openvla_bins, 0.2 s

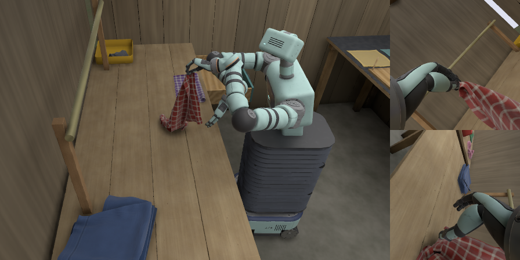R 79 -45 1485, -53 48 70, -41 59 -70, 64, tips 13 1 105, 17 77 105, 3 77 105. L -23 -254 1362, -62 49 62, 75 60 28, 0, tips 14 -44 103, 19 -52 105, 6 -44 104. Base. Camera 1893, 4 -75 -66

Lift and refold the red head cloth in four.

123 127 130 128 128 128 202 128 128 128 128 128 128 128 128 128 128 128 128 128 128 128 0 128 128 128 128 128 128 128 128 128 128 128 128
